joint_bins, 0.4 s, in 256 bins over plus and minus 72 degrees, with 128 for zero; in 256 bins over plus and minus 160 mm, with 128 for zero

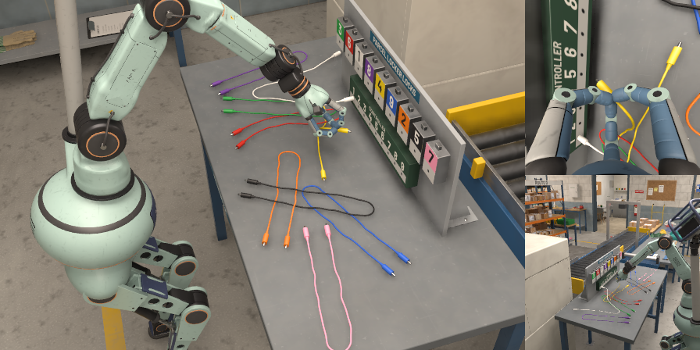R joints -2 19 109 -71 22 -85, 574 -69 942, 54 -34 -77, -67 39 -63, 1, tips 0 -7 130, 9 2 133, -9 3 133. Torso joints 218. Base. Camera 71 -1322 2088, 16 70 -70, 96 -28 -6

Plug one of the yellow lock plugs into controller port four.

129 132 131 58 120 150 0 128 128 128 127 128 127 129 128 127 128 128 128 128
